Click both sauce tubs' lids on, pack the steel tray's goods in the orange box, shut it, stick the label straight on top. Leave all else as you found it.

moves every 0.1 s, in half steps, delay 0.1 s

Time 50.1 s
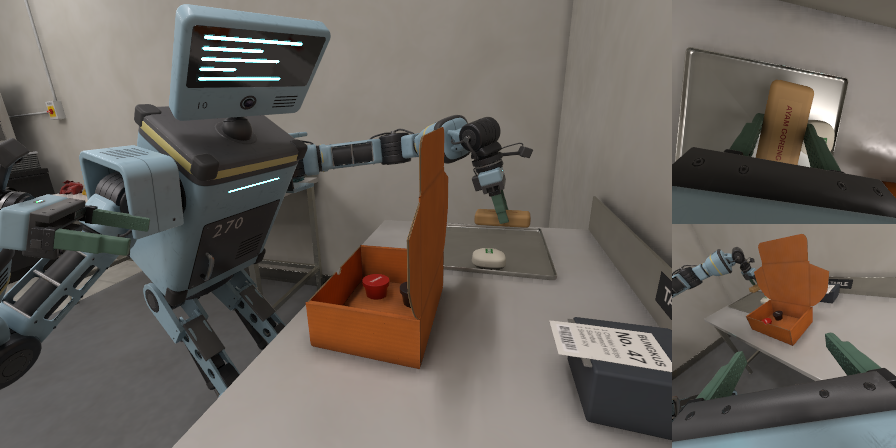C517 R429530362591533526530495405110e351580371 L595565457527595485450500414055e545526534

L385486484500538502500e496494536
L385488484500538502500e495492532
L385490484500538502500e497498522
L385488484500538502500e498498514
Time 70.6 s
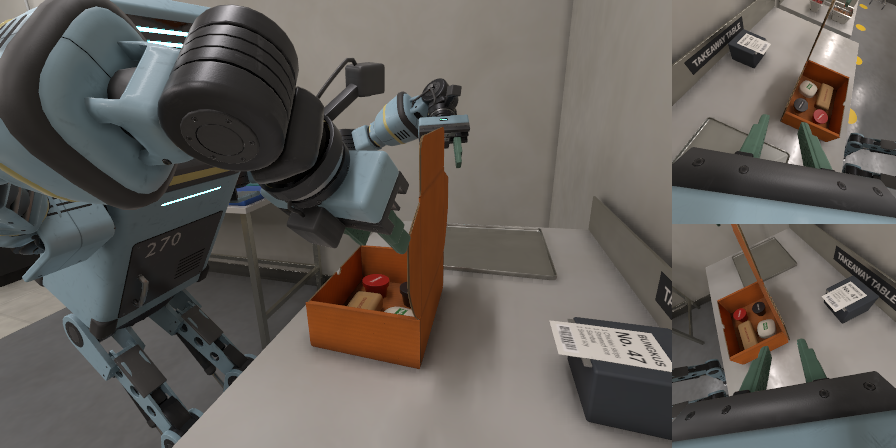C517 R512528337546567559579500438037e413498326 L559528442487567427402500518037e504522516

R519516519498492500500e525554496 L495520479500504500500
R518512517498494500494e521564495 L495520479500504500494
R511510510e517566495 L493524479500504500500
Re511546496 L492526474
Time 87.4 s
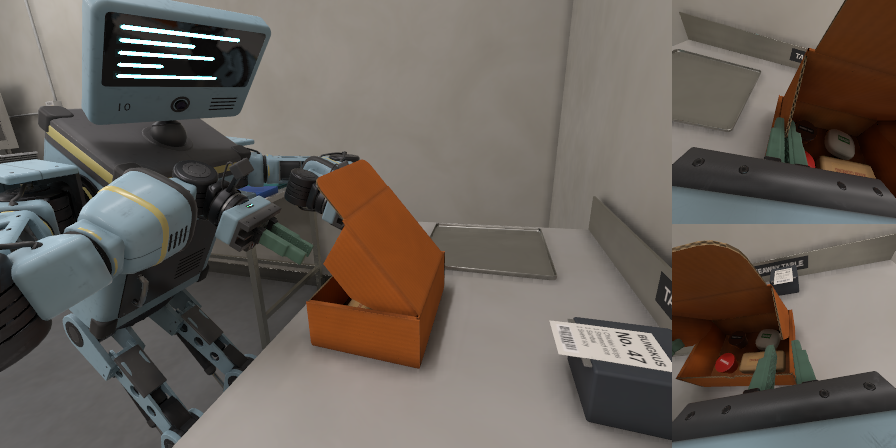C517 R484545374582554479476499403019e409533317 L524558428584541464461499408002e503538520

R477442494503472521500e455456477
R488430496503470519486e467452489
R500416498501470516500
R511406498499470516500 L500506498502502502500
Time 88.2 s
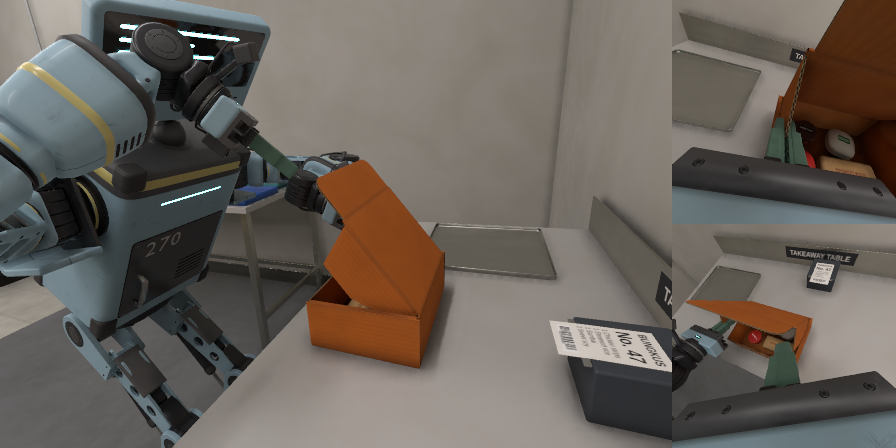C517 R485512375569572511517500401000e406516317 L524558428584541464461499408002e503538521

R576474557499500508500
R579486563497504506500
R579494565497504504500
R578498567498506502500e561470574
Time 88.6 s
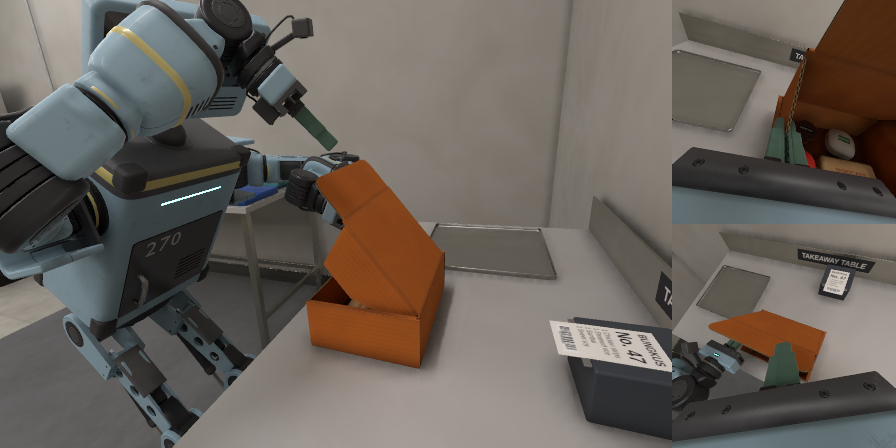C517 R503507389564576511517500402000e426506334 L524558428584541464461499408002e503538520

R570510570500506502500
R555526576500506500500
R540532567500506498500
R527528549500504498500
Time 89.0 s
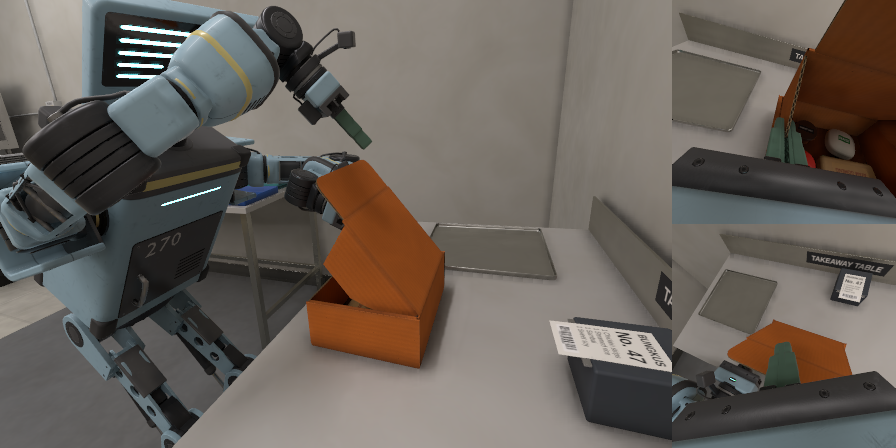C517 R514510403563577508514499401000e435503345 L524558428584541464461499408002e503538520

R516516527
hold
hold
hold
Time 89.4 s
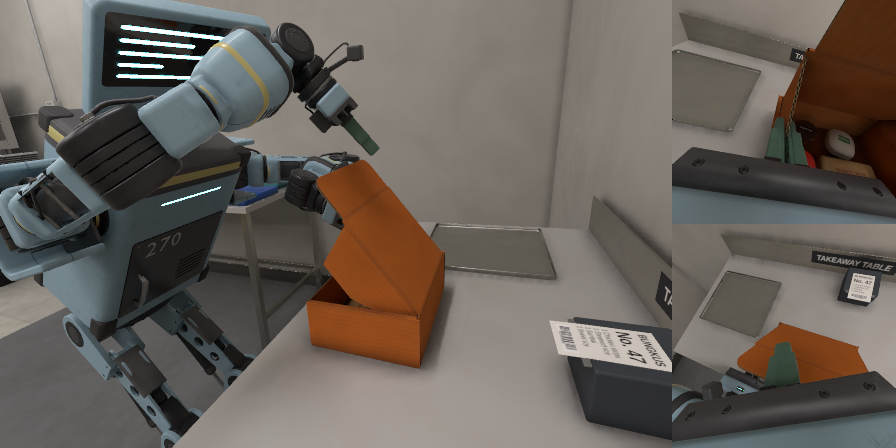C517 R517513408564577508512500401000e438504351 L524558428584541464461499408002e503538520

R500502500
hold
hold
R498502502
R485514508500502500500
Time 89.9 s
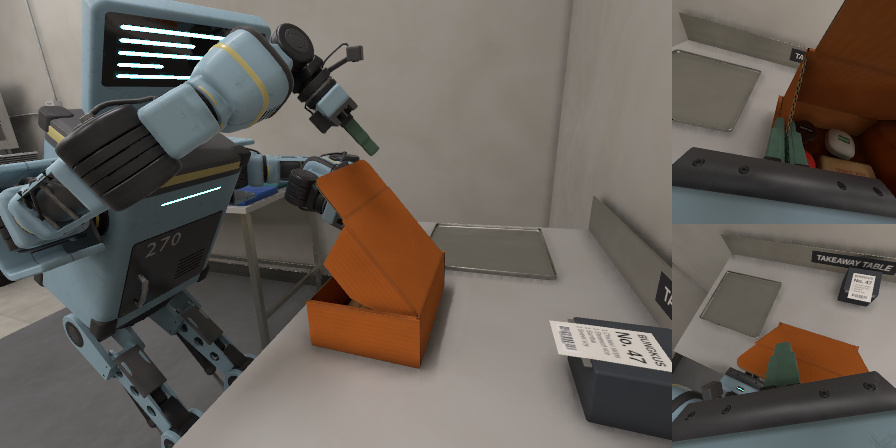C517 R517513408564577508512500401000e438504350 L524558428584541464461499408002e503538521

R470528513500504500500
R458538520500504500500
R456540521
R459542518
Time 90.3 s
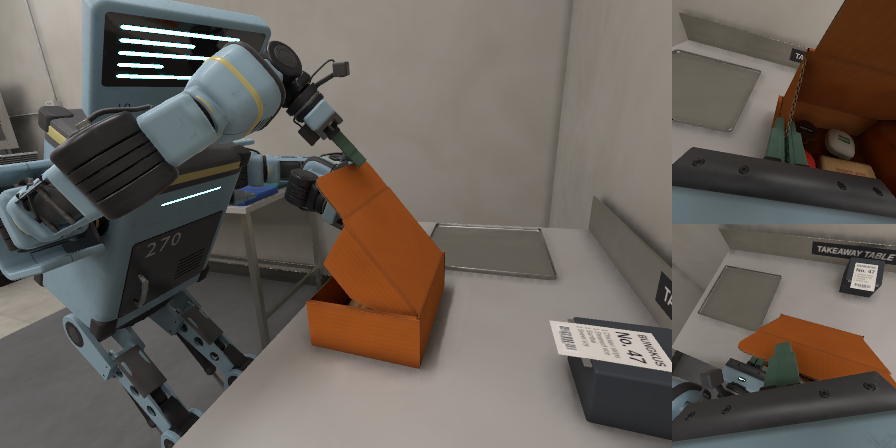C517 R510519412564576506510499401000e438506348 L524558428584541464461499408002e503538521

R461544516500500498500
R467550515
R474556512500500498500
R485558506
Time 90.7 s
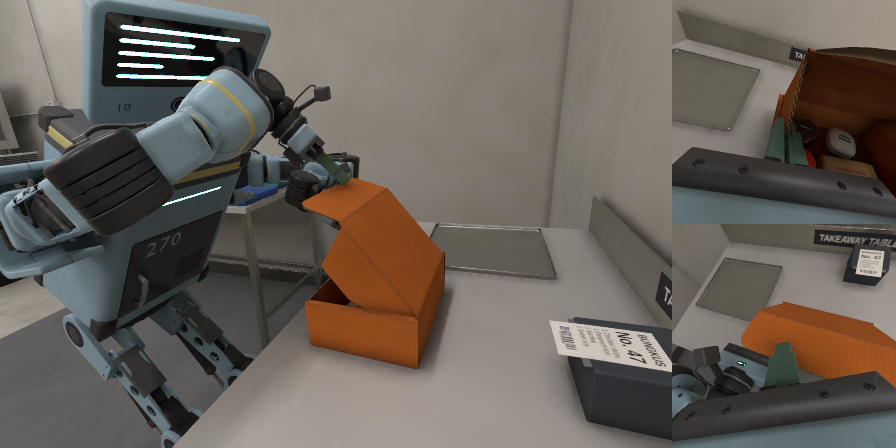C517 R503528415566575506509499400000e437510346 L523559428584541463460499408002e503539521

R494548501502498500500
R498530500
R500514500
hold
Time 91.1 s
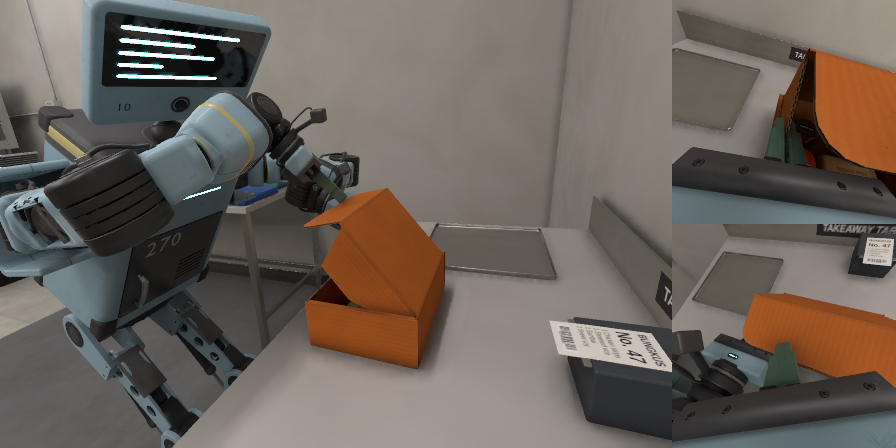C517 R502536415567574507510500400000e437515343 L524559428583541463460499408002e503539521

hold
R500504500
hold
hold
L502500498502500502524
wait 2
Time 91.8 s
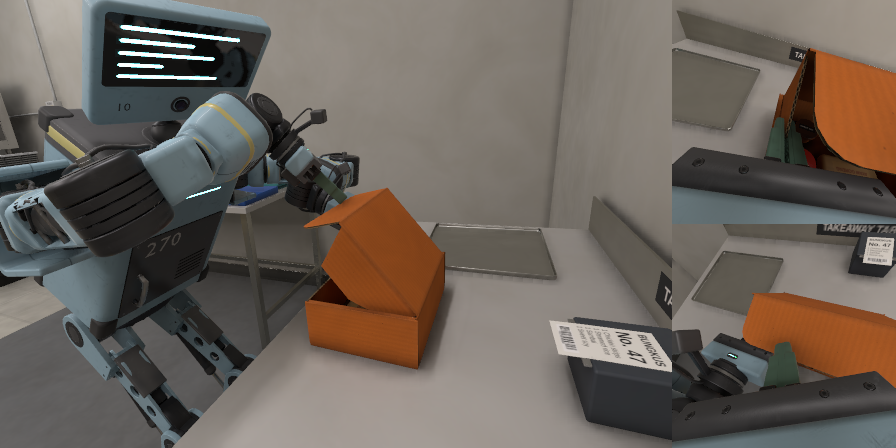C517 R502536415567574507510500401000e437516343 L524558428583541463460499408007e503538521

L500500500
L489496506
L472488514
L462482524502506502500
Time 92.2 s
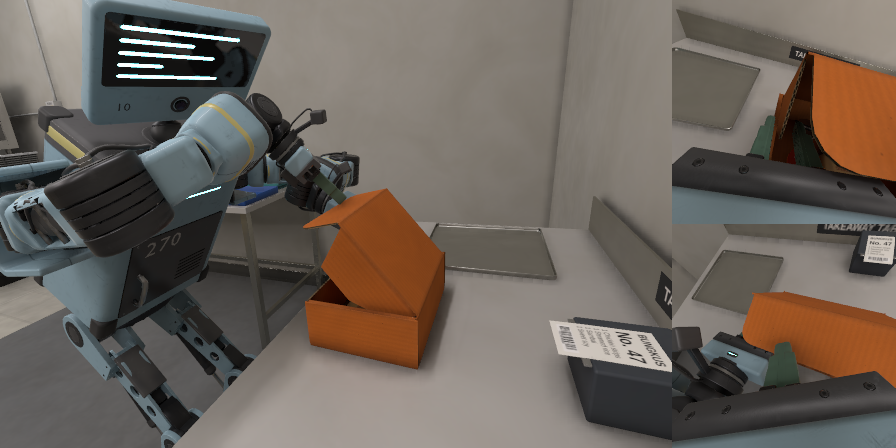C517 R502536416566575507510500401000e437516343 L523558428583542463460499408026e503538521

L462478536505514507500
L475476543509522509497
L493480543510528512500
L507482544510534514500
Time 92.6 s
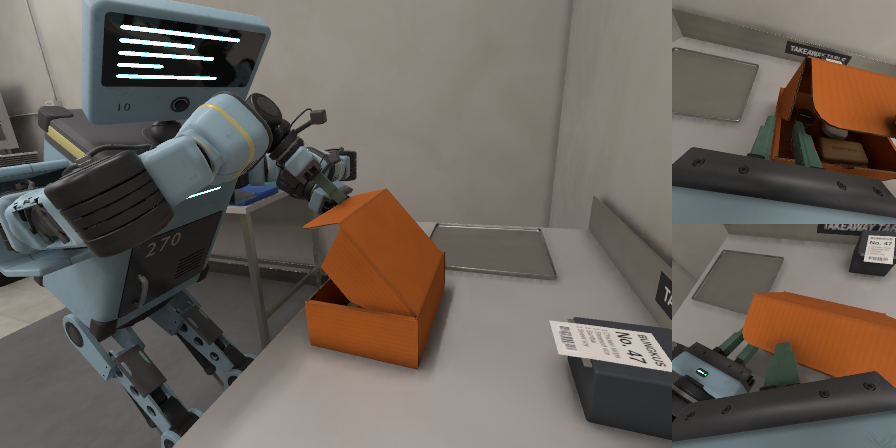C517 R502536416566575507510500401000e437516343 L515554435578547457452501413023e501535530

L512484542510536516500e451470606
Re500494500 L512484536510536514496e452472588
L518484527508536511500e457480564
L526484512505536509496
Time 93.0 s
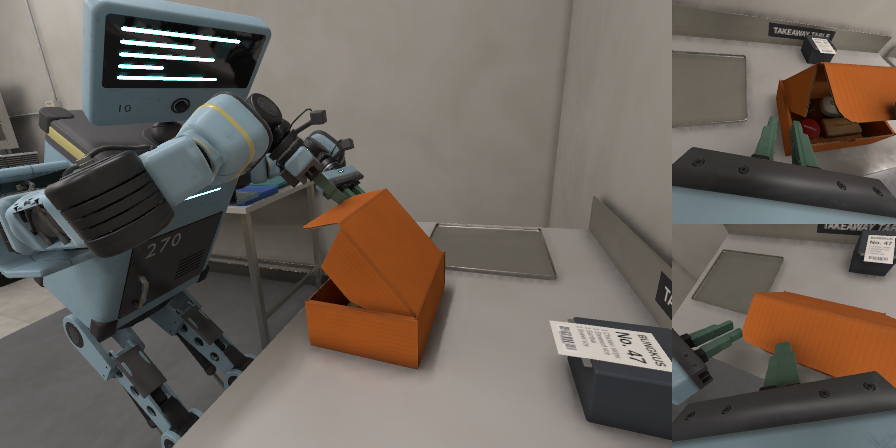C517 R502536416566575507510500401000e437515343 L517550444560557444431501428019e492529551

L533490497501538504500
L539492484500538502485
L545492475498538500500
L545492471496540499500
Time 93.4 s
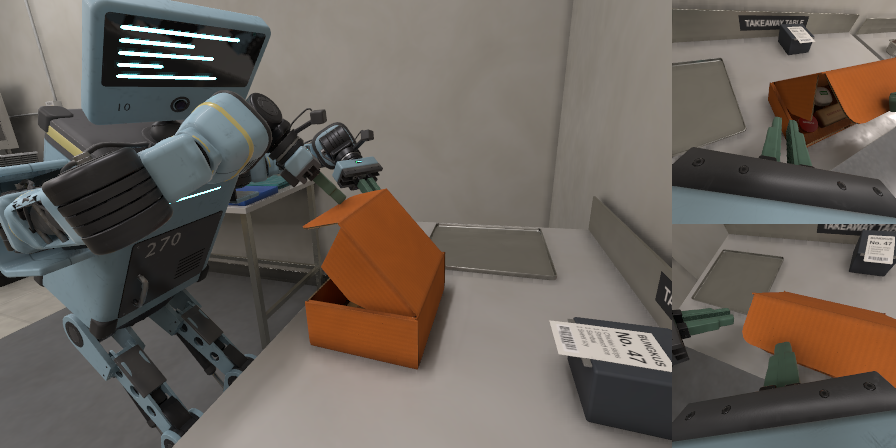C517 R502536416566575507510500401000e437515343 L525547443538561430412499452000e489528555

L545494473496540497500
L545494475496538497500
L545492473496538497500
L542494468496540497500
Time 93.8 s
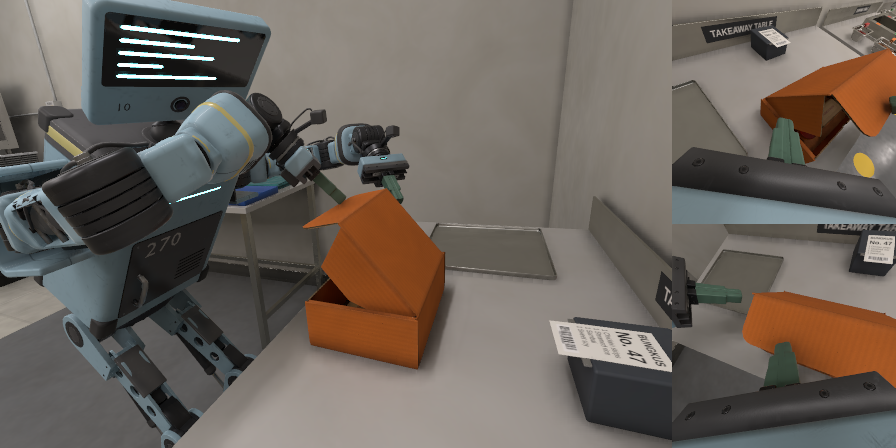C517 R502536416566575507510500401000e437515343 L535545437517558420402499479000e494531548

L535496459496540499500
L518502440494536499500
L497510417494528499500e531508418
L483516416496520499500
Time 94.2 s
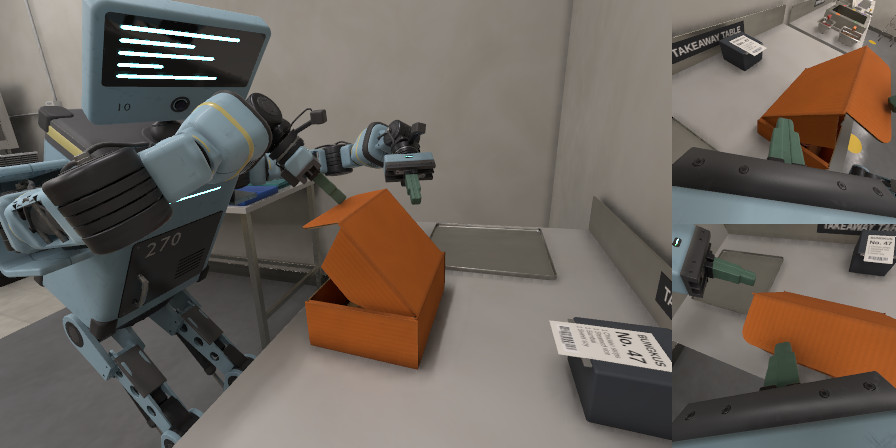C517 R502536416566575507510500401000e437515343 L540544429496555417400499504000e500533536

L477516438496514499500
L476518470496508499500
L479518495
L483516505
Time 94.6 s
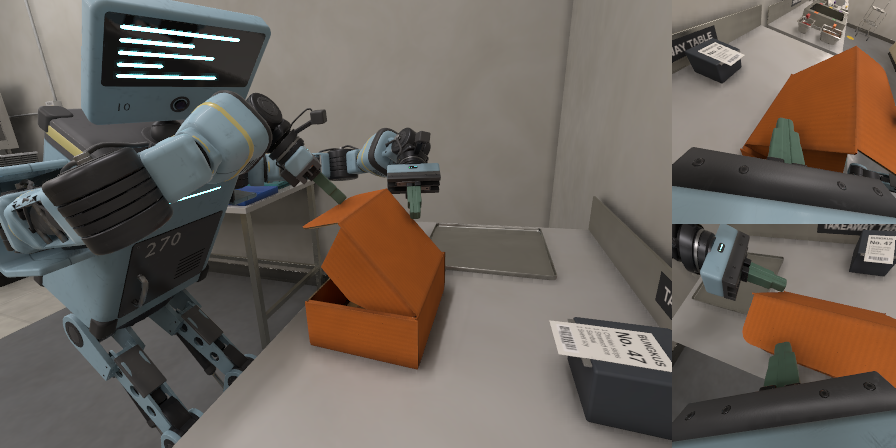C517 R502536416566575507510500401000e437515343 L536548415486553416401499516000e503535525

hold
hold
hold
hold
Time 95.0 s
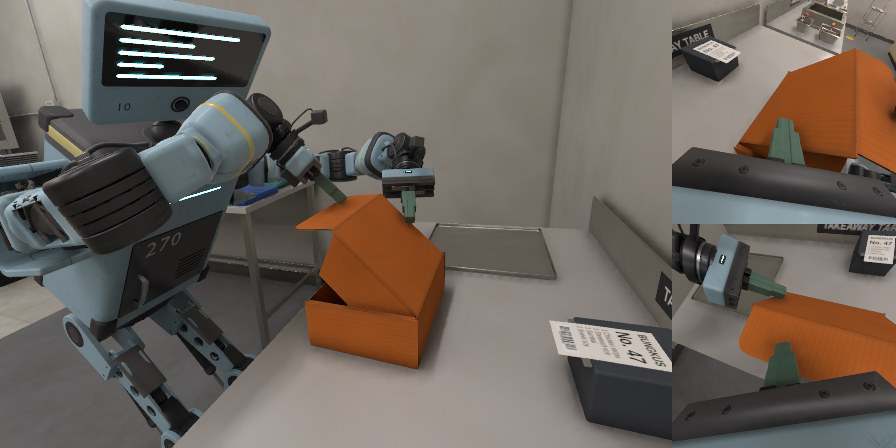C517 R502536415566575507510500401000e437515343 L534550416487553416401500516000e502537527

hold
R500518498500502500500 L498502500
R501536496 L496502501
R503544494498502498500 L496504501
R507542491499502496500 L498504502
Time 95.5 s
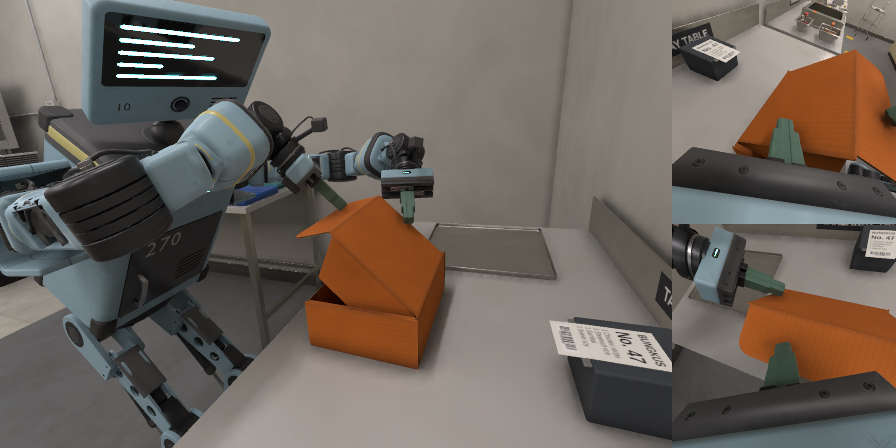C517 R502540415566574506509500400000e437517343 L533550416486553416401500516000e502537527

R514542490501502492500 L498504502
R518540489502502488500 L496504501
R516540490501500484500 L491508503
R511540494501500484500 L489514504
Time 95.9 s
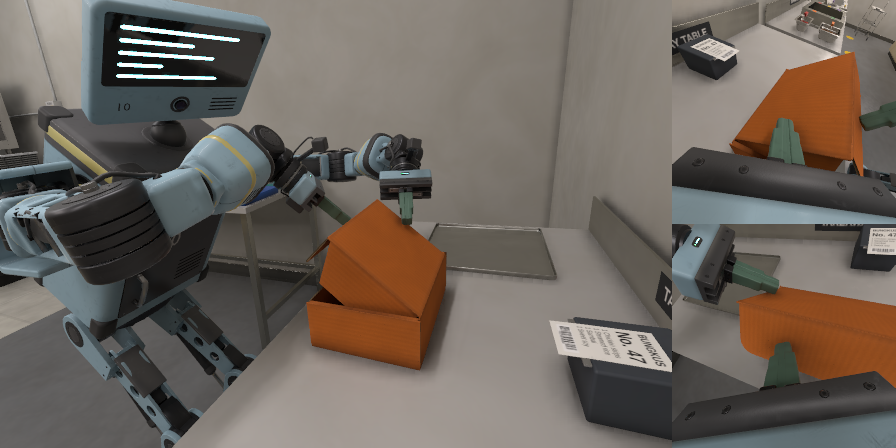C517 R504548414572570506508500400000e436523341 L532551417487553416401500516000e502537528

R505542497502500488500 L485518506
R500540498501502492500 L485518506
R500524498 L489512504
R503510496
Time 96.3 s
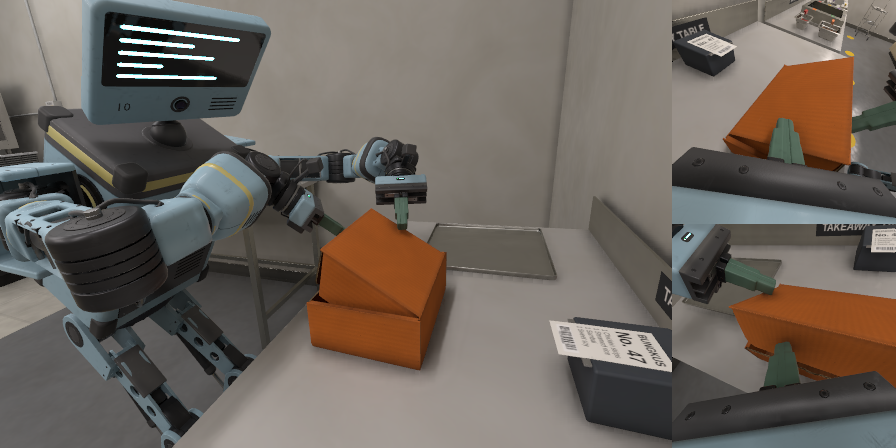C517 R504556414577564506509500400000e435530339 L530554418487553416401500515000e501538531

hold
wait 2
R505504495 L496506501
R507506493 L493508503
L493508503
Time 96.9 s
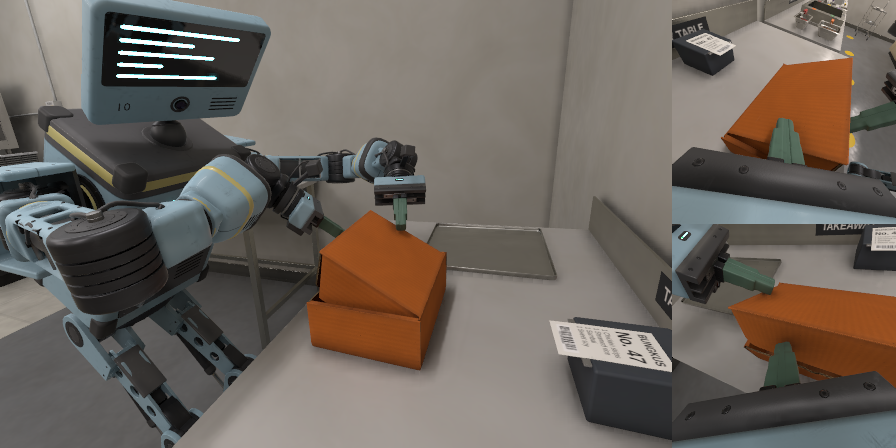C517 R504557414577564506508500400000e435531339 L529554418487552416401500515000e501539531

hold
R505500497 L496506501
hold
hold
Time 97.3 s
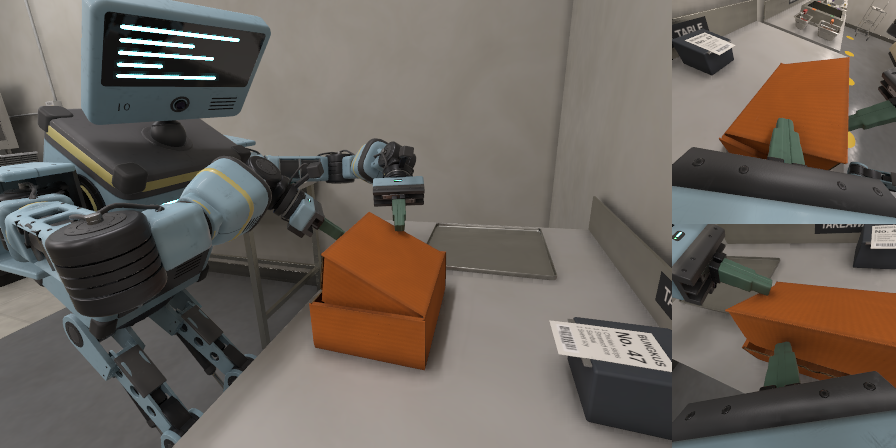C517 R504558413577564506508500400000e435531339 L529554418487552416401500515000e500539532

R501510496501498496500e495504495 L496514499502498500500
R497524495501496494500e490514488 L496524497
R494530499501496494500e491520491 L492532499502498500500
R492528501501498494500 L489534502
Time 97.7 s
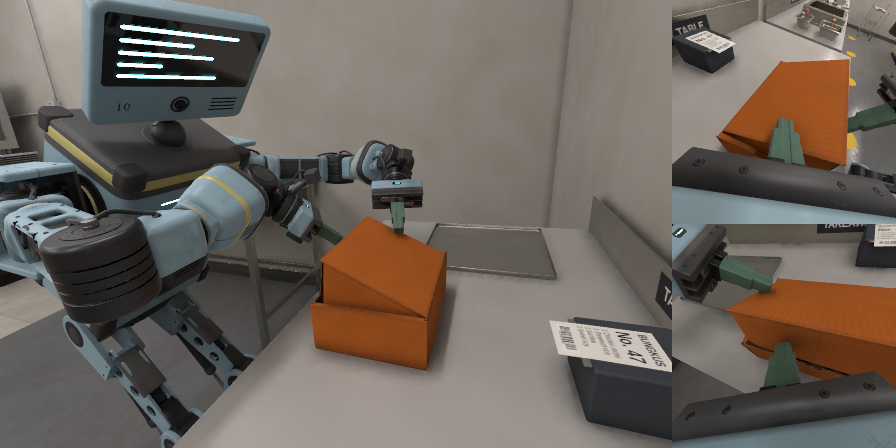C517 R503562413578562508510500401000e433534337 L528557418489552416401501514000e500540533

R486508500 L489536504
R476494498499502496500 L491538505
R457480501499504496500 L491534503
R449476500501506496500 L493534503
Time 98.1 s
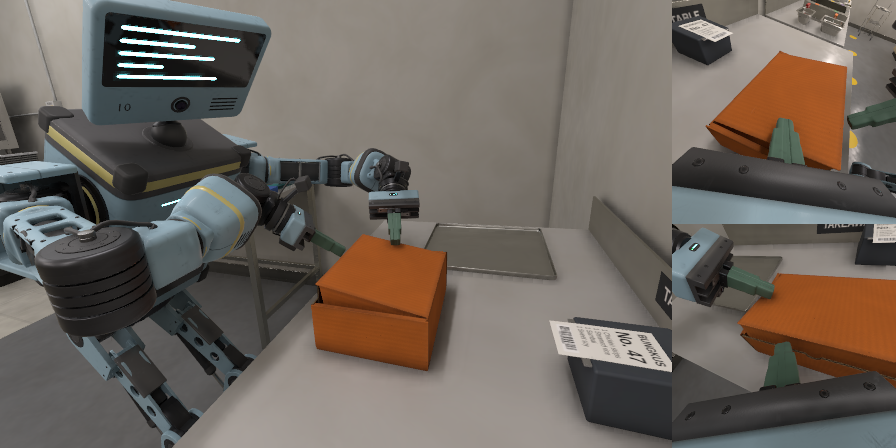C517 R499562413580560507510499400000e433535336 L526563419489553416401500513000e499542534

R456480499 L493534503
R470488499500502498500 L498532502
R484494499 L500520500
Re500492500 L500512502
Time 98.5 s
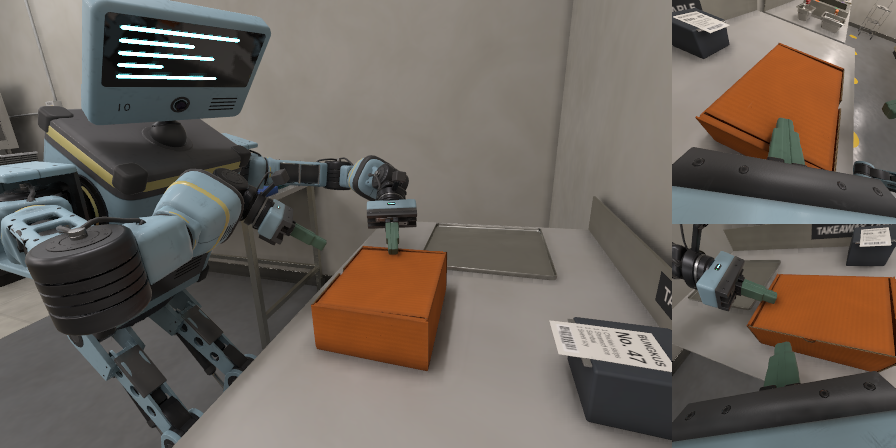C517 R490558413582558506507500400000e432534335 L525567419489552415401501513000e498545535

R502500500 L500494500
L502474500
L502454498
L500452500e504472499
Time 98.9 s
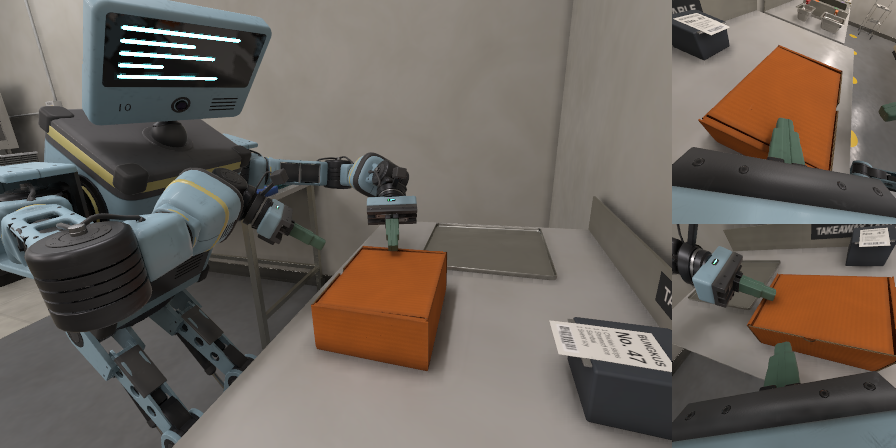C517 R490558413581558506507500400000e432533335 L525563419489553416401500514000e499542535

L500470500
hold
hold
hold
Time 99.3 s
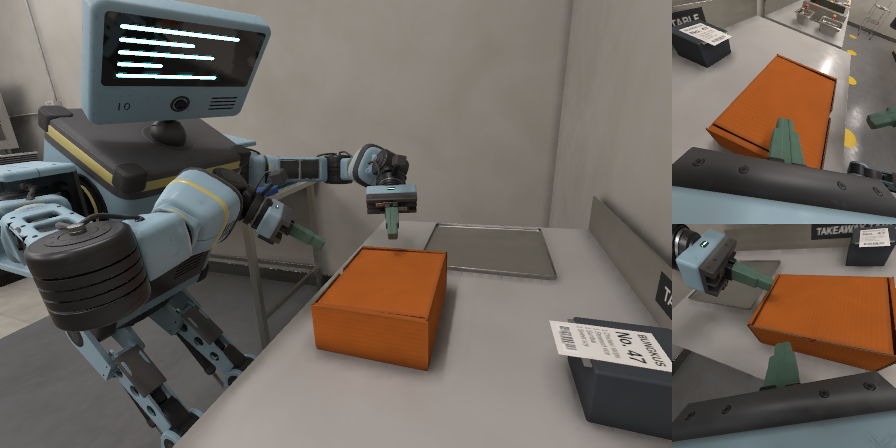C517 R490558413581558506507500400000e432533335 L525559419489553416401500514000e499540535

B501500501
B506500503
B514499507
B516499508
hold
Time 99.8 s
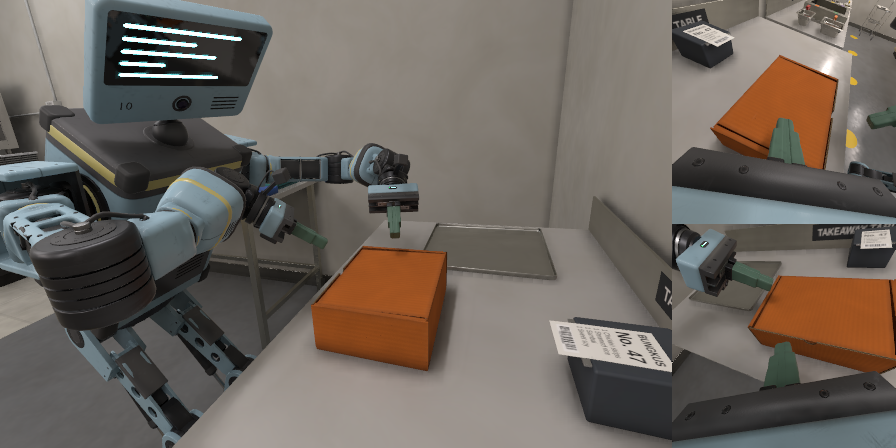C517 R493558413582558506508499400000e435533334 L527559420490553416401500513000e501540535

hold
L491494503500500500500
hold
hold
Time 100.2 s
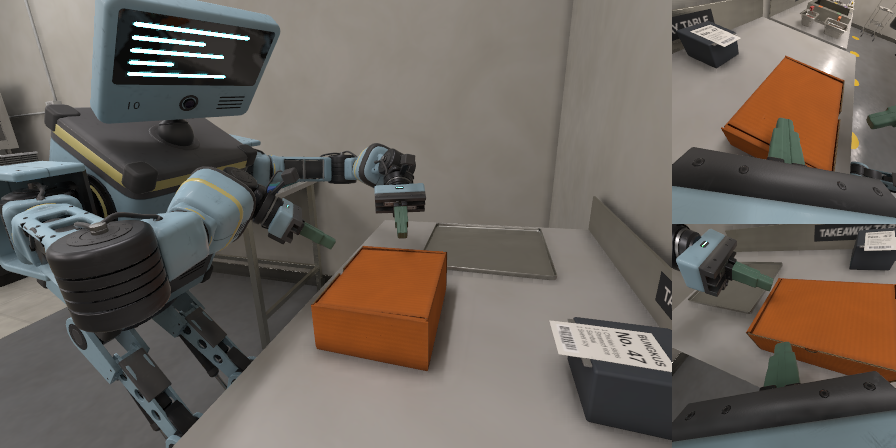C517 R495558413581558507509500400000e438533334 L530558420490553416401500512000e502540535

hold
L500500502
hold
hold
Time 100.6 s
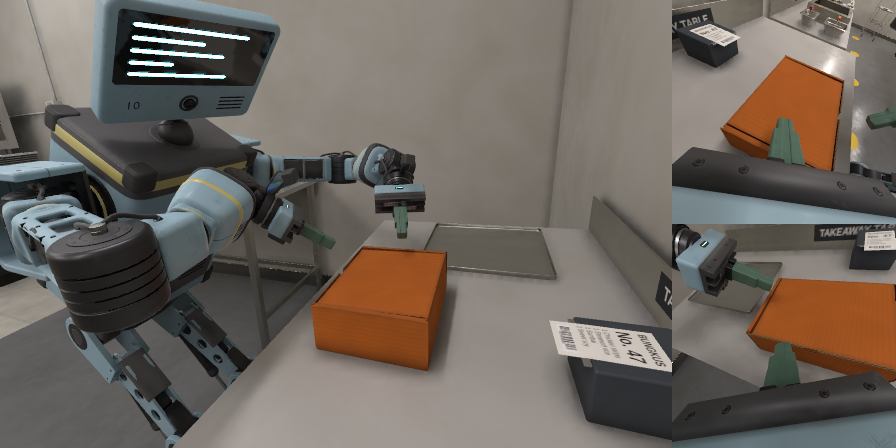C517 R495558413581558507509500400000e438533334 L530559420490553416401500512000e502540535

R502500498 L502500498500498500500
R510500485494496499500 L513496492506490499500
R523498469486492498500 L527492484512482500500
R538498451478488497500 L532492479514480500500
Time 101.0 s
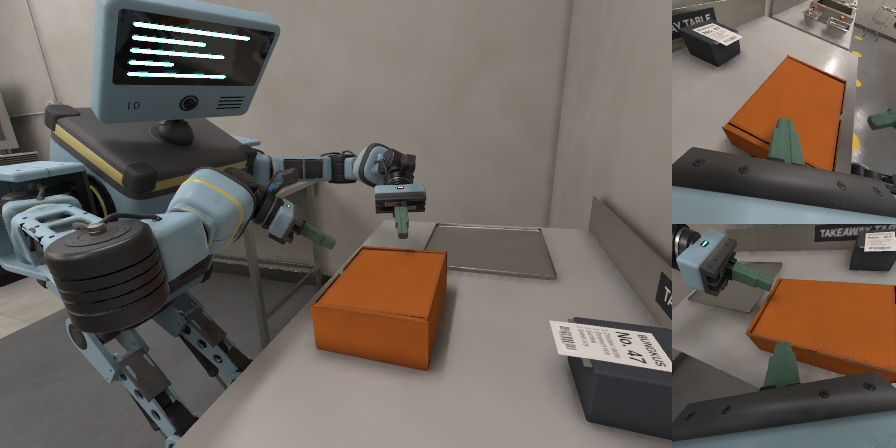C517 R496558412581558507510498401000e437533333 L531559419493555417400500509000e503539534

R550500437472484496500 L529494480512480500500
R556498430471482493500e463476466 L520496489508488499500
R556496430471482493500e465474468
R556498430470482495500e470478475
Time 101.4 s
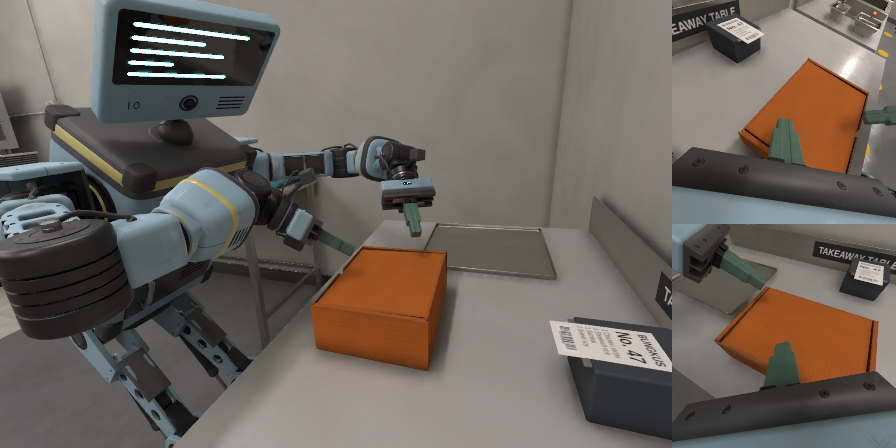C517 R506558399583556505520479404000e431529326 L537557415503561421400500496000e505534529

R558498430468482495517e475484480
R558496430469482493500e477484482
R557500432468480495500e482486487
R557502432468480495500e487484492
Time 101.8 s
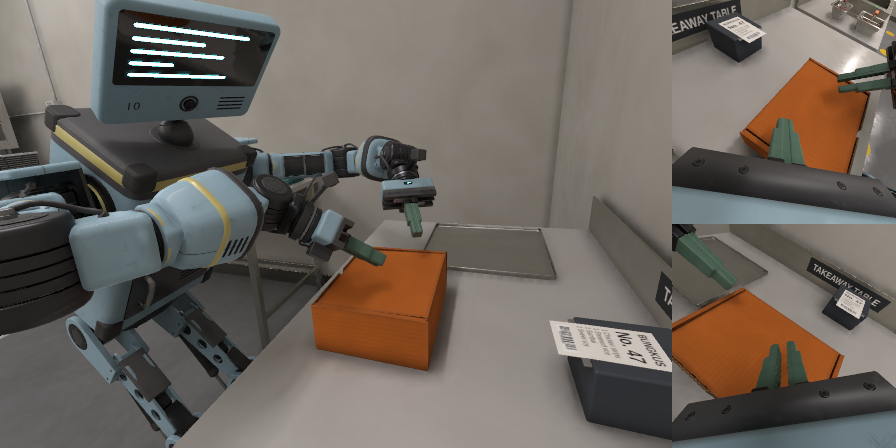C517 R518557384584554503531457415017e425525322 L537557415503562421400500496000e505534529

R559508434470482495500e493490495
R560510439471482493500e502490502
R564514441469482493500
R564516441469482493500
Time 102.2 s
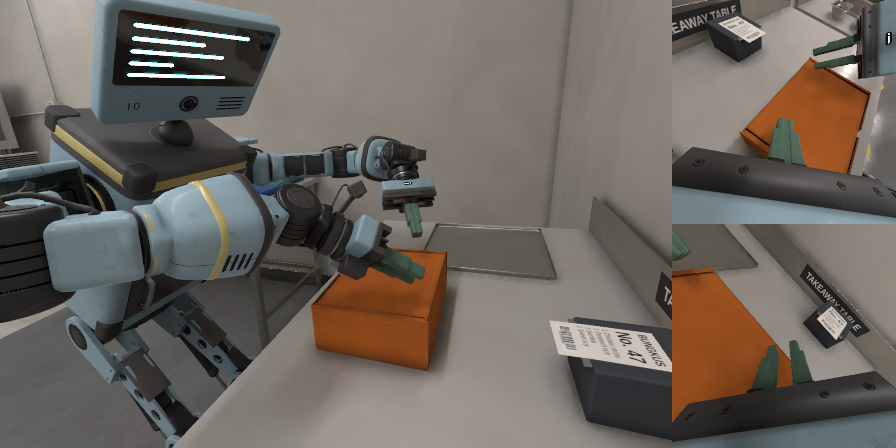C517 R531558370585552503540438432017e424522321 L537558415503562421400500496000e505534529

R564522441468482495508
R566522444468482495500
R565522446470482495509e530492527
R565524446470482495500e535490534
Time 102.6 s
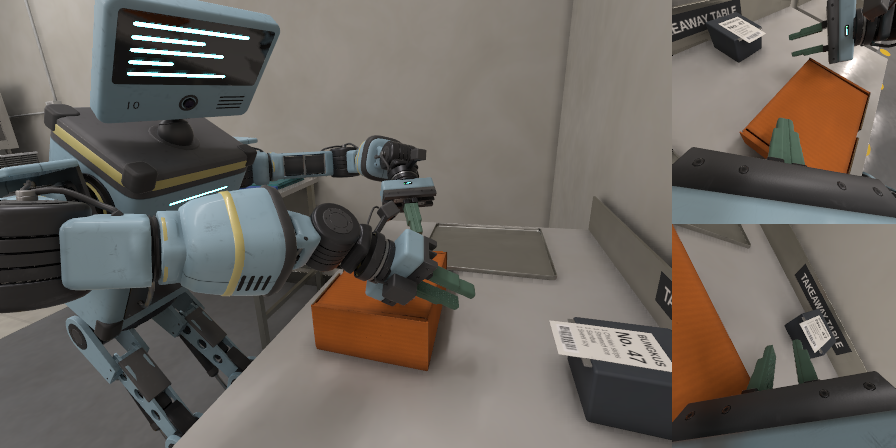C517 R545562357587549503545423454025e428522324 L537557415503562421400500496000e505534529

R563520447471482493504e542488541
R549516457477486494500e536490538
R533510471484492497500e524496528
R517502484492496499500
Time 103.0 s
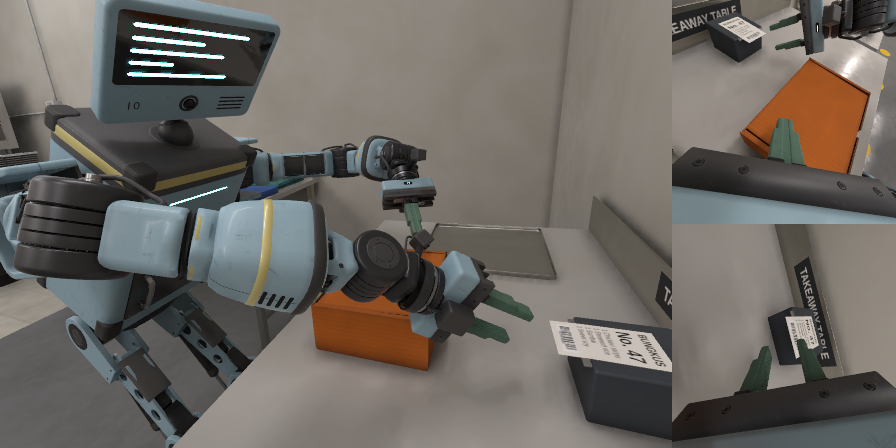C517 R557567346588547504546415477036e436519332 L537557415503562421400500496000e505534529

R505502495496498499500
R502500500
hold
hold
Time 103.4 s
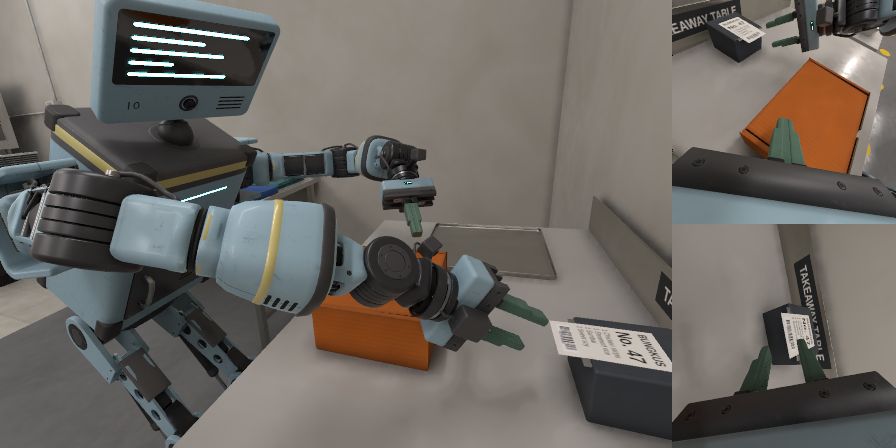C517 R560567344589546504546413481036e438519334 L537557415503562421400500496000e505534529

hold
R512502500500500500497e509508509
R526502502500502500500e519516521
R538504504500502500497e526528530 L500500500
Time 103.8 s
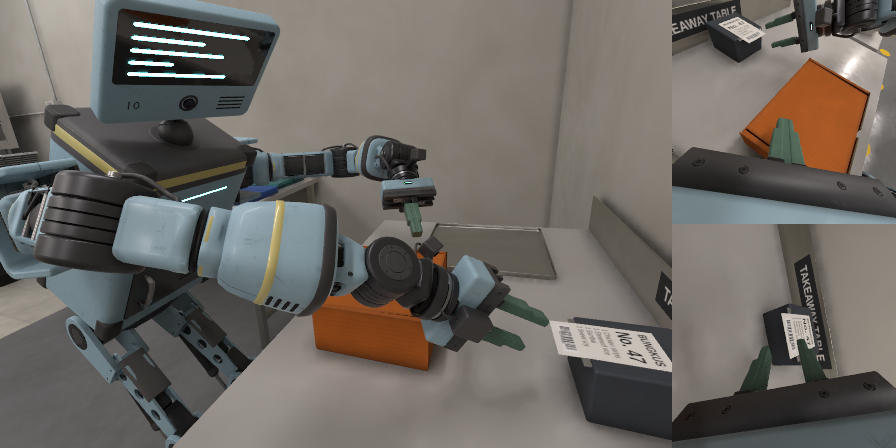C517 R561567344589546504546413481033e439520335 L537557415503562421400500496000e505534529

R540504502500502500495e531534535
R538504502e529536537
R530502503
R516504501
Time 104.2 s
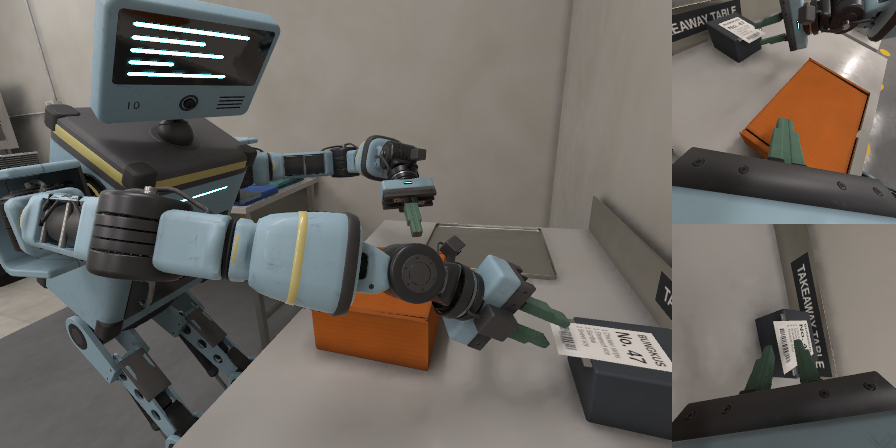C517 R569568345588547503546414480028e446528344 L537557415503562421400500496000e505534529

hold
hold
R500498500500500498472
hold
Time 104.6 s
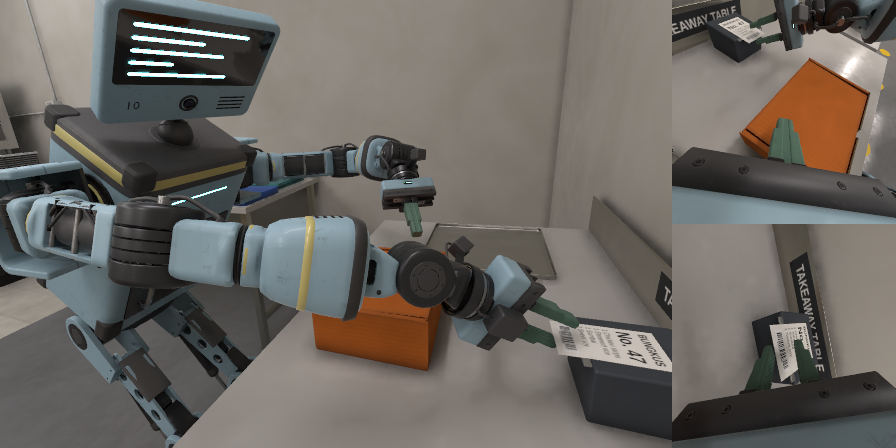C517 R570569345588547503546414480028e446529345 L537557415503562421400500496000e505534529

R500500500500500500500
hold
hold
hold
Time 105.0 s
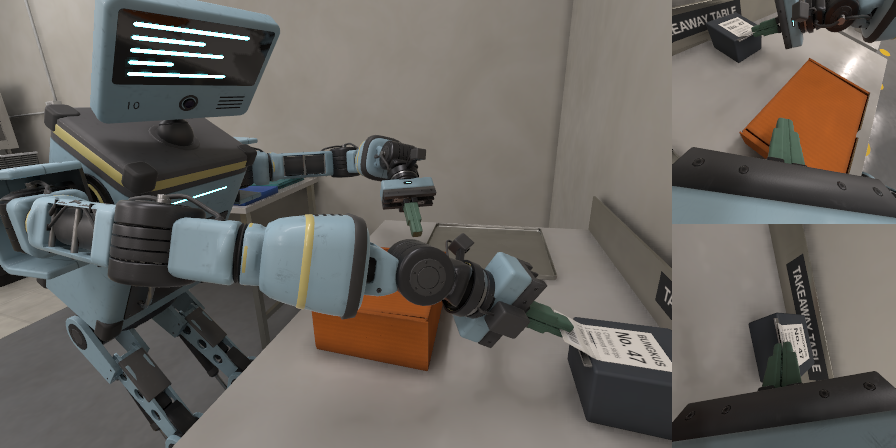C517 R571567345589545503545413480000e446529345 L537557415503562421400500496000e505534529

R498494502
R498474500
R498448500
R496432501
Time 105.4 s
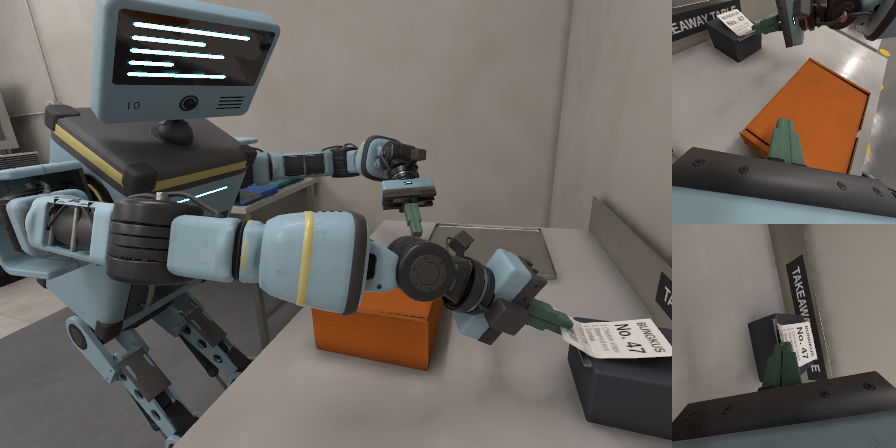C517 R571565345589546503545413480000e446527344 L537557415503562421400500496000e505534529

R491416509
R481414517
R462438533500500502500
R444472548e463440468
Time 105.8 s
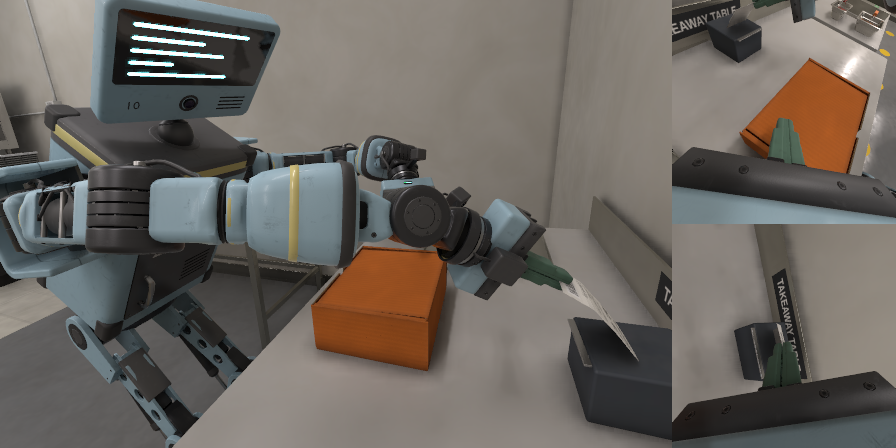C517 R568546348589546503546413480000e441512340 L537557415503562421400500496000e505534529

R432494560e457456463
R425504567
R420506572
R419504574
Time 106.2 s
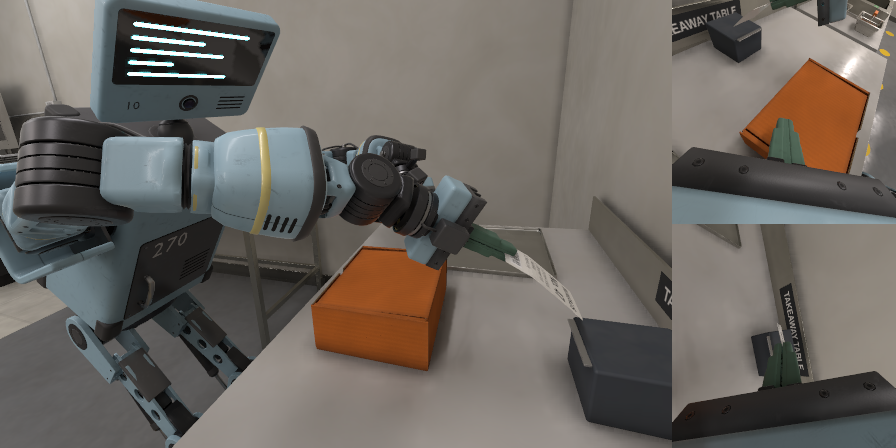C517 R555545359588547503546413481000e435506334 L537557415503562421400500496000e505534529

R422502573e477498478
R422504573e480492485
R420506572e487492492
R420506572
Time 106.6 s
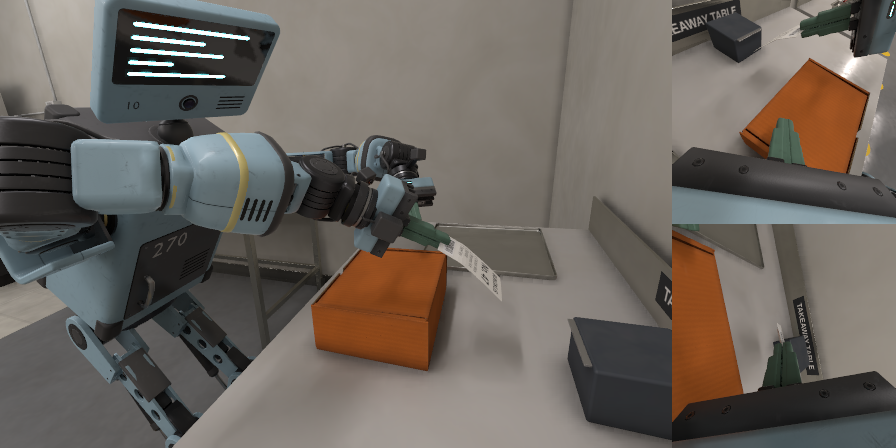C517 R536545377589546503546413481000e428505328 L537557415503562421400500496000e505534529

R422504571
R424504569e505494507
R436504559e508490511
R452502545e508490511
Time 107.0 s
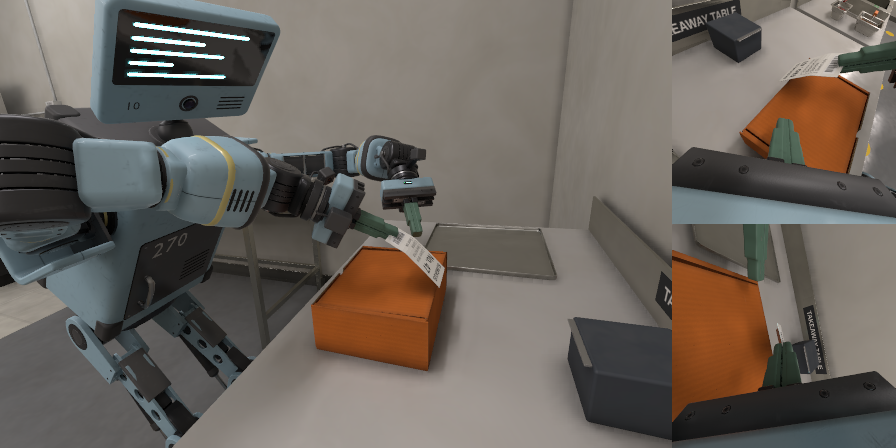C517 R519546392589546503546413480000e428504329 L537557415503562421400500496000e505534529

R472504526
hold
hold
hold
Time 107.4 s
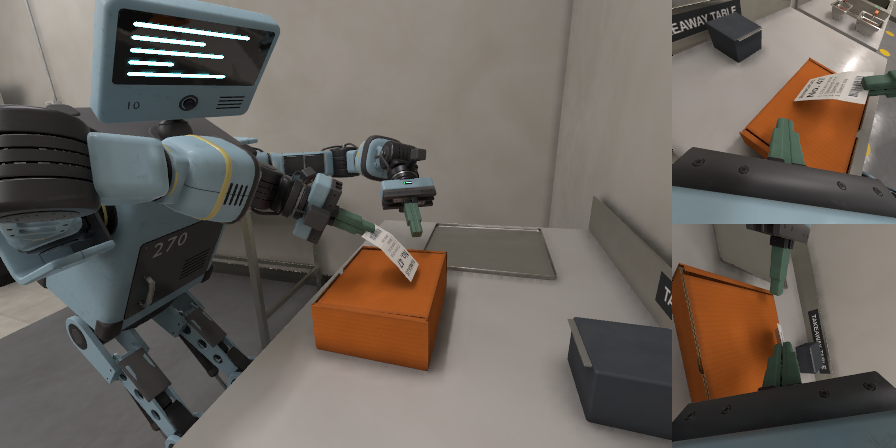C517 R514547397589546503546413480000e429504330 L537557415503562421400500496000e505534529

R500500500
hold
hold
R503514505
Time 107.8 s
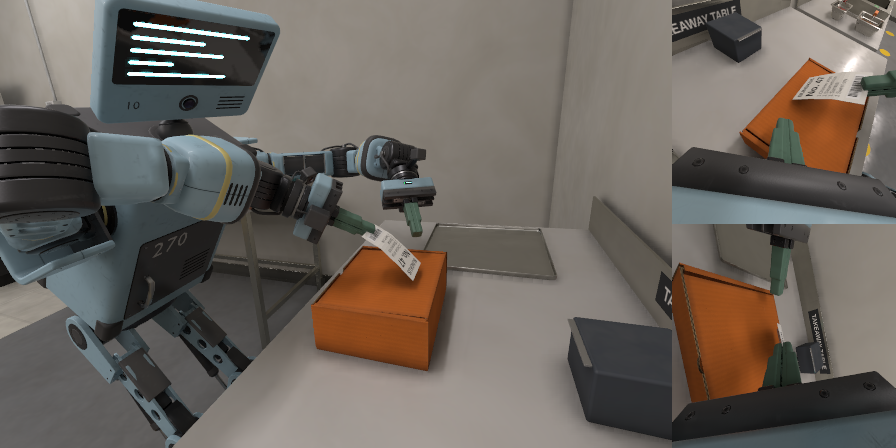C517 R514547397588547503546413480000e429504330 L537557415503562421400500496000e505534529

R505530507
R501536508
R493530507
R487526506
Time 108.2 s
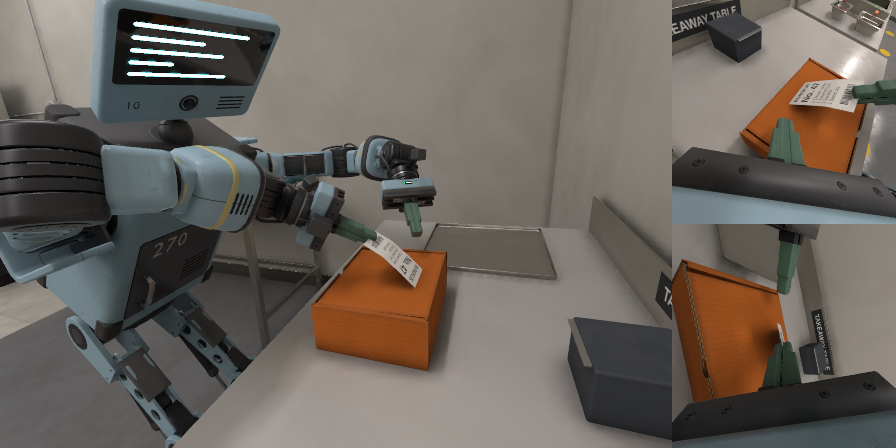C517 R515552398588547503546414480000e431507331 L537557415503562421400500496000e505534529

R485528506e506516501
R487528506e506514501
R489530504e506514501
R489528504
